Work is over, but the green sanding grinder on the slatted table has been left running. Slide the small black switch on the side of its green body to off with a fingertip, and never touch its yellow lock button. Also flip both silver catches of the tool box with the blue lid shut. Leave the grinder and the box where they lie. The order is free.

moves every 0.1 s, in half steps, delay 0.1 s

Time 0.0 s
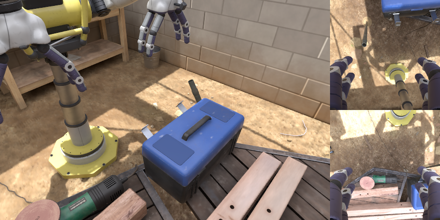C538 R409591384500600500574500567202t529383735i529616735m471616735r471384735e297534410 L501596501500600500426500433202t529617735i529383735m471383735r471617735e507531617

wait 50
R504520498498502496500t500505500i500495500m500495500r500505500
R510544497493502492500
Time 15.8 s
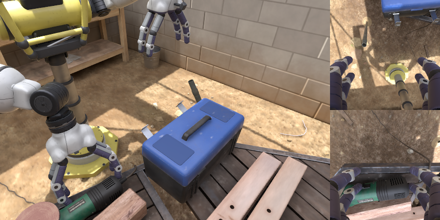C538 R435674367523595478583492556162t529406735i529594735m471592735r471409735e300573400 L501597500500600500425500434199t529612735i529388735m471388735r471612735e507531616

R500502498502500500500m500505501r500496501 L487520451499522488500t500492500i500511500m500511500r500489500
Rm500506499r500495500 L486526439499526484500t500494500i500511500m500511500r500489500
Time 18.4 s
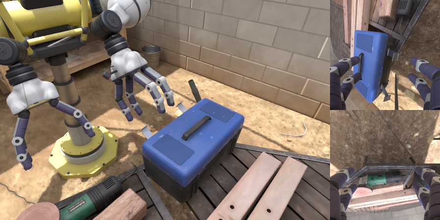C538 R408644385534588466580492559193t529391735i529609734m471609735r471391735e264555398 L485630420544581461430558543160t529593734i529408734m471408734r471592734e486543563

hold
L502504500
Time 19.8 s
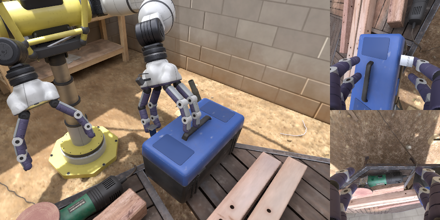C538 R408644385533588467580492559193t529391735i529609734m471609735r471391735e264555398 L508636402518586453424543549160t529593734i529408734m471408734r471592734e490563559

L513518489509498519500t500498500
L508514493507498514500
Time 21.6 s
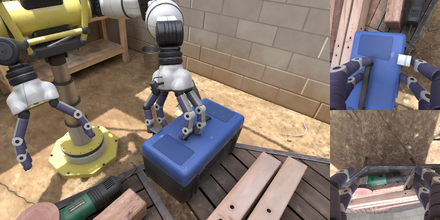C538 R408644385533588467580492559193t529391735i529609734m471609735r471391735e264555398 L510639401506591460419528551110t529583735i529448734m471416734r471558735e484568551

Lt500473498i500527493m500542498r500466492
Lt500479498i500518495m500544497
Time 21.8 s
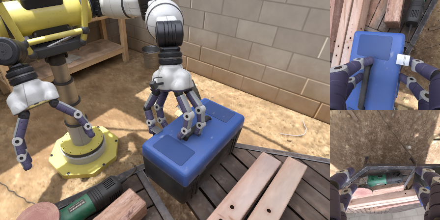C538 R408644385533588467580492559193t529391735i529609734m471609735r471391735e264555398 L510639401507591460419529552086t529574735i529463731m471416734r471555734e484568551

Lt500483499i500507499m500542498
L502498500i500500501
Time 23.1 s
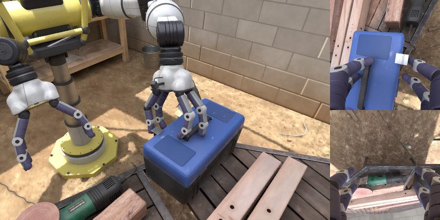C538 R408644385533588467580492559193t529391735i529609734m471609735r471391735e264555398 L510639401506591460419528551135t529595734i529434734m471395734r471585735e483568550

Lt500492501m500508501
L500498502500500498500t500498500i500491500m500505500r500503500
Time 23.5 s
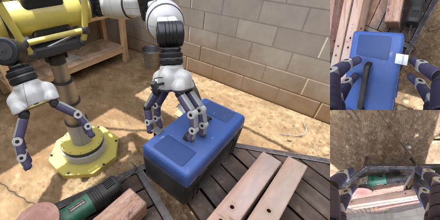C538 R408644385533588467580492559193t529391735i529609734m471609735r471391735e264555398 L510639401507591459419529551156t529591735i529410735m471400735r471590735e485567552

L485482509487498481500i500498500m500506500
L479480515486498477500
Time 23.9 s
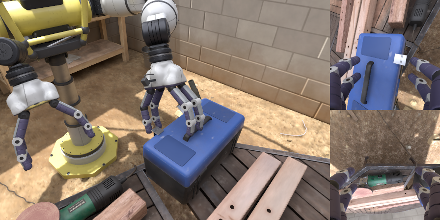C538 R408644385533588467580492559193t529391735i529609734m471609735r471391735e264555398 L507635403522585452424546546160t529593735i529408735m471406735r471592734e492557563

L465492581507494483500m500501500
L478500588513498485500
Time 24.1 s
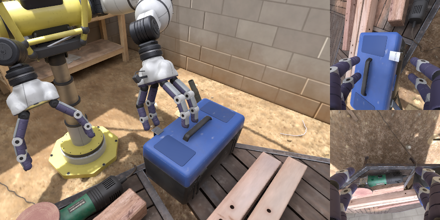C538 R408644385533588467580492559193t529391735i529609734m471609735r471391735e264555398 L503634411530582452427552544160t529593735i529407735m471406735r471592734e494550569

L504510588517508485500
L524518589521516487500
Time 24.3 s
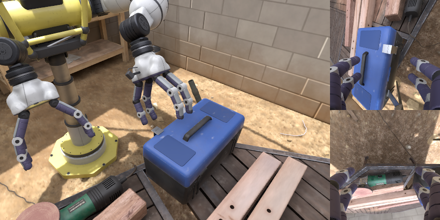C538 R408644385533588467580492559193t529391735i529609734m471609735r471391735e264555398 L501634421536582455431556546160t529593735i529407735m471407735r471592734e497546575

L538520584521518489500
L541520577521518489500
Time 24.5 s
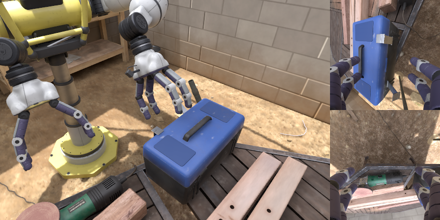C538 R408644385533588467580492559193t529391735i529609734m471609735r471391735e264555398 L504636431538582457438557554160t529593735i529407735m471407735r471592734e500545581

L534518560518514493500
L525512540512510495500e510494523
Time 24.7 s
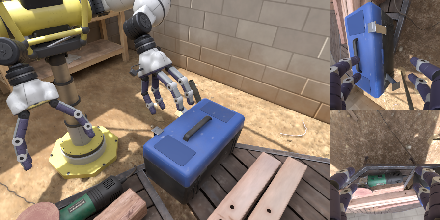C538 R408644385533588467580492559193t529391735i529609734m471609735r471391735e264555398 L508638439539583459445556562160t529593735i529407735m471407735r471592734e503545587

L515508521508504497500
hold
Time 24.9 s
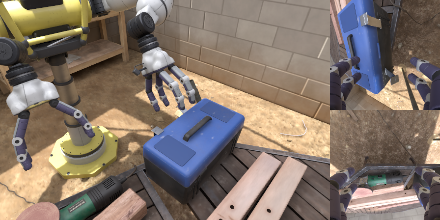C538 R408644385533588467580492559193t529391735i529609734m471609735r471391735e264556398 L511639443539583460448556565160t529593735i529407735m471407735r471592734e503544589

hold
hold
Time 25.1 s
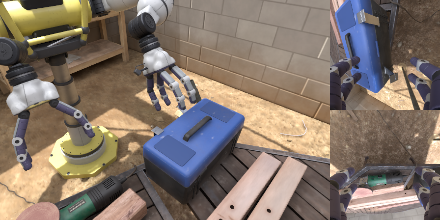C538 R408644385533588467580492559193t529391735i529609734m471609735r471391735e264556398 L511640443539583461448555565160t529593735i529407735m471407735r471592734e503544588

L516510495502496494500
L533518490499494488500
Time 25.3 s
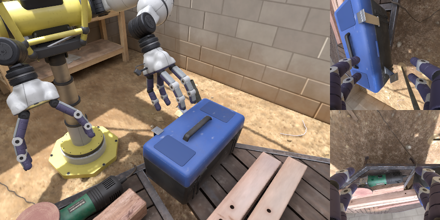C538 R408644385533588467580492559193t529391735i529609734m471609735r471391735e264555398 L511640443540583462448555565160t529593735i529407735m471407735r471592734e503544587

L545512477499494486500
L548496467501492486500
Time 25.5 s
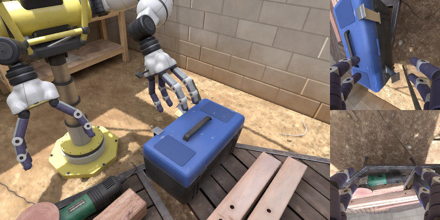C538 R408644385533588467580492559193t529391735i529609734m471609735r471391735e264556398 L516642442545581463449557564160t529593735i529407735m471407735r471592734e502545584

L543482461507492491500
L541476459514494497500
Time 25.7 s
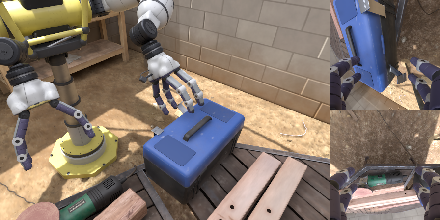C538 R408644385533588467580492559193t529391735i529609734m471609735r471391735e264555398 L521641438549580465449558563160t529593735i529407735m471407735r471593734e499546578

L541474457516494501500
L537476459518494503500
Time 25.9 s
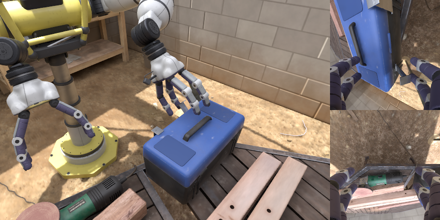C538 R408644385533588467580492559193t529391735i529609734m471609735r471391735e264555398 L526638434549583472448554566160t529593735i529407735m471407735r471593734e494547571

L530486466516496503500
L526494472514498503500
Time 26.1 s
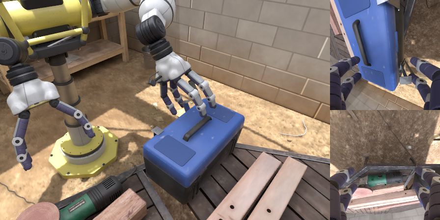C538 R408644385533588467580492559193t529391735i529609734m471609735r471391735e265555398 L530636430547586479445547569160t529593735i529407735m471407735r471593734e489550563

L521506479517498507500r500499501
L513516483521500511500r500498501
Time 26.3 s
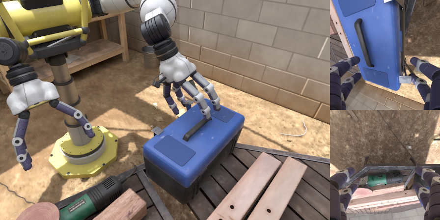C538 R408644385533588467580492559193t529391735i529609734m471609735r471391735e264555398 L533636428543589485443540572160t529593735i529407735m471407735r471593734e484554555

L507518487517500509500t500496501i500505501m500506501r500493501
L505514492512498505500t500498500i500502500m500502500r500498500
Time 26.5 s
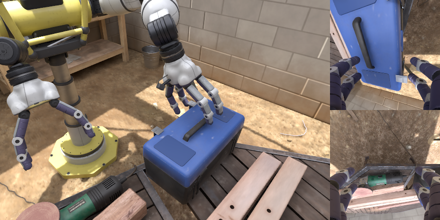C538 R408644385533588467580492559193t529391735i529609734m471609735r471391735e264555398 L533638426537593492441530575160t529593735i529407735m471407735r471592735e477560547

L502506498506498500500t500494501i500508501m500508501r500493501
Lt500502499i500498499m500499499r500501499
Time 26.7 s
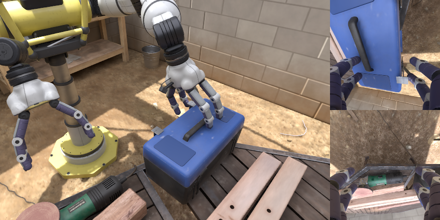C538 R408644385533588467580492559193t529391735i529609734m471609735r471391735e264555398 L534639426534594496440525576155t529590735i529410735m471410735r471589735e473562543

Lt500497500i500507500m500507500r500494500
Lt500497499i500503499m500504499r500497499
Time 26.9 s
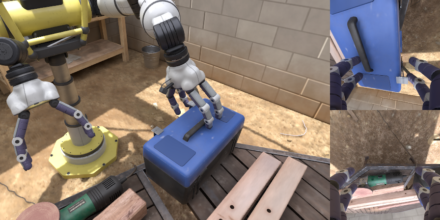C538 R408644385533588467580492559193t529391735i529609734m471609735r471391735e264556398 L534639426536593496440526576154t529590735i529411735m471412735r471587735e473562543

Lt500488500i500511500m500511500r500489500
Lt500490500i500512500m500511500r500489500
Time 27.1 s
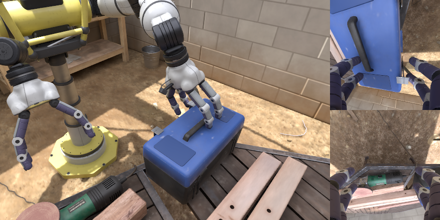C538 R408644385533588467580492559193t529391735i529609734m471609735r471391735e264556398 L534639426536593496440526576147t529586735i529414735m471416735r471584735e474562543

Lt500491500i500512500m500512500r500488500
Lt500495500i500499500m500512500r500502500
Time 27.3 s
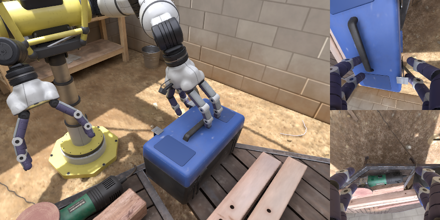C538 R408644385533588467580492559193t529391735i529609734m471609735r471391735e264556398 L534639426537593496440527575136t529579735i529417734m471424735r471580735e474562544

Lt500495500i500499500m500512500
Lt500494500m500512500
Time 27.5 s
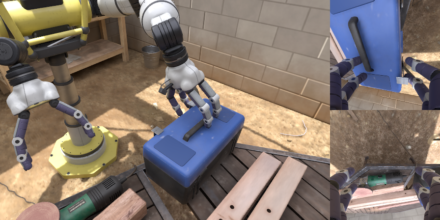C538 R408644385533588467580492559193t529391735i529609734m471609735r471391735e264556398 L534639426537593496440527575134t529575735i529416734m471431735r471581735e474562544

Lt500493500m500512500
Lt500493500m500512500
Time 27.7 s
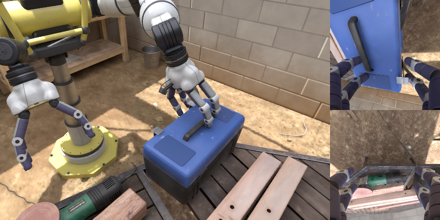C538 R408644385533588467580492559193t529391735i529609734m471609735r471391735e264556398 L534639426536593496440527575130t529572735i529416734m471438735r471582735e474562544

Lt500490500m500512500
Lt500489500m500505500
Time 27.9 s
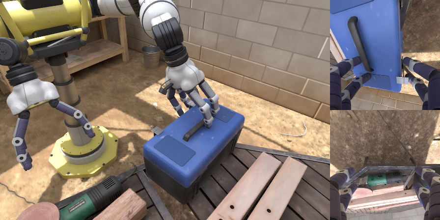C538 R408644385533588467580492559193t529391735i529609734m471609735r471391735e264556398 L534639426536593496440527575126t529567735i529416734m471445735r471582735e474562544

Lt500489500m500505500
Lt500489500
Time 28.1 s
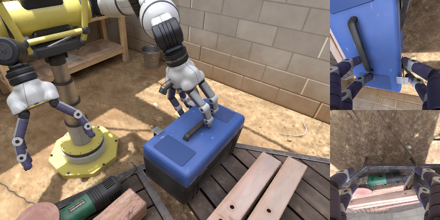C538 R408644385533588467580492559193t529391735i529609734m471609735r471391735e264556398 L534639426536593496440527575118t529559735i529416734m471449735r471582735e474562544

Lt500497499i500507501m500506499r500494500
Lt500489498i500522501m500517496r500480500
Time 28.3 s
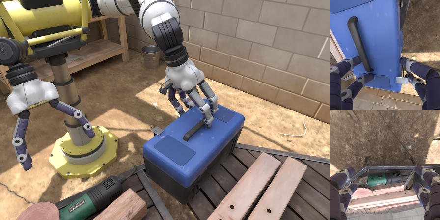C538 R408644385533588467580492559193t529391735i529609734m471609735r471391735e264556398 L534639426536593496440526575117t529557735i529415734m471451735r471582735e474562544

Lt500481495i500535499m500528492r500468498
Lt500477495i500539498m500528492r500466498
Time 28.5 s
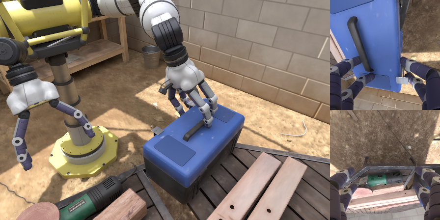C538 R408644385533588467580492559193t529391735i529609734m471609735r471391735e264556398 L534639426537593496440527575114t529556734i529417734m471461732r471577735e475561544

L502500500502502502500m500517495r500471498
Lt500481496m500506498r500476498
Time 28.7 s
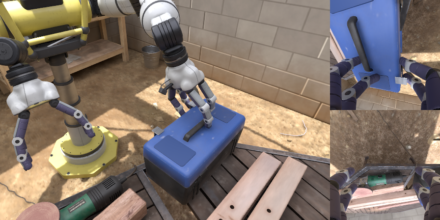C538 R408644385533588467580492559193t529391735i529609734m471609735r471391735e264556398 L534639426537593495440527575112t529553734i529415734m471480727r471570735e475561545

Lm500500501r500478498
Lm500499501
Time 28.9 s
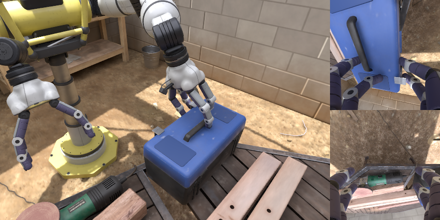C538 R408644385533588467580492559193t529391735i529609734m471609735r471391735e264556398 L534639426536593495440527575112t529552734i529415734m471482727r471570735e475561545

L498498498t500487497i500530500r500484499
Lt500495499i500510501m500501499r500494500
Lt500501500i500499500m500500499r500501500
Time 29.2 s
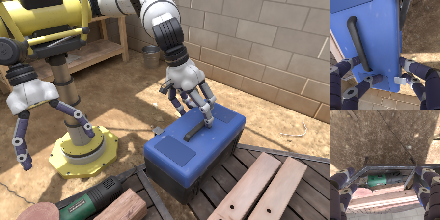C538 R408644385533588467580492559193t529391735i529609734m471609735r471391735e264556398 L534639426536593495440527575113t529553734i529415734m471482727r471570735e475562544

Lt500503500i500497500m500497499r500503500
Lt500505500i500496500m500495500r500505500
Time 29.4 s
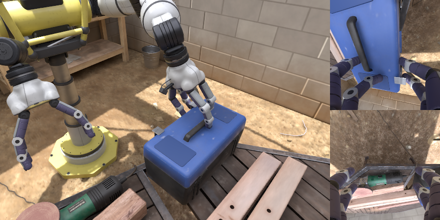C538 R408644385533588467580492559193t529391735i529609734m471609735r471391735e264556398 L534639426536593495440527576116t529554734i529413734m471482726r471572735e474562544

Lt500523500i500484500m500466506r500516499
Lt500532501i500473500m500441508r500531499
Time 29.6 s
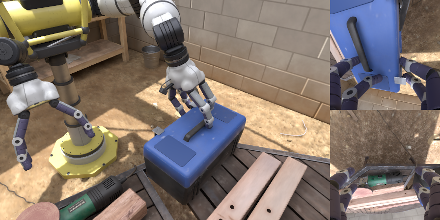C538 R408644385533588467580492559193t529391735i529609734m471609735r471391735e264556398 L534639426536593496440526576122t529557734i529410734m471478726r471575735e474562543

Lt500527500i500480500m500444506r500523499
Li500494500m500461502r500508500
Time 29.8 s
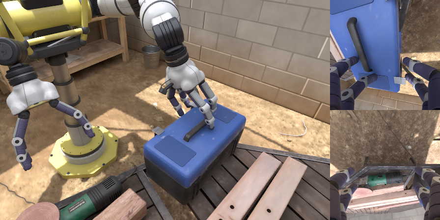C538 R408644385533588467580492559193t529391735i529609734m471609735r471391735e264556398 L534639426536593496440526576165t529581735i529391734m471439734r471595735e474562543

R500500500 Li500506500r500494500
L498500500498500498500t501506500i500504500m500488500r500496500
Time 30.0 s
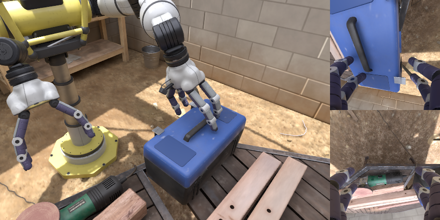C538 R408644385533588467580492559193t529391735i529609734m471609735r471391735e264556398 L534639426536593496440526576174t529588734i529389734m471416735r471598734e474562543

L496494504494500494500t501505501i500504500r500496500
L495486508487500491500i500505500
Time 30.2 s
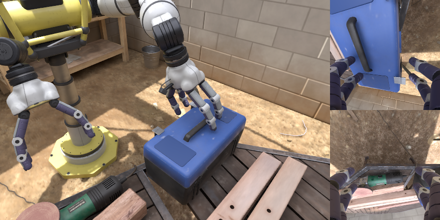C538 R408644385533588467580492559193t529391735i529609734m471609735r471391735e264556398 L533639426537593495441528575173t529591734i529393734m471410735r471595734e476560546

L491478513481502487500i500508500m500498500
L487474517477504488500t500505500i500503500m500494500r500504500
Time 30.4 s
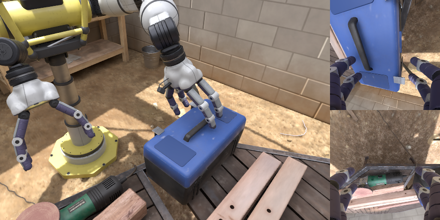C538 R408644385533588467580492559193t529391735i529609734m471609735r471391735e264556398 L533637427544589488443538573170t530593735i529398735m471408735r471593734e483554554

L476456528482506497500t500517500i500488500m500482500r500517500e552440583
L463432541489508509500t500522499i500484500m500478500r500522500
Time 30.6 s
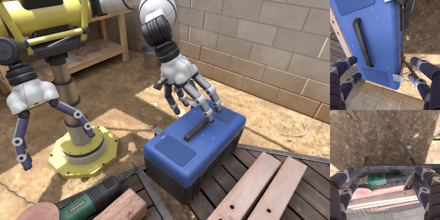C538 R408644385533588467580492559193t529391735i529609734m471609735r471391735e264556398 L531633429547586480446546571179t530600735i529395735m471401735r471599735e488548563

L455414545493508517500t500517499m500483500r500517500
L457416547495508518500t500509499m500492500r500508500
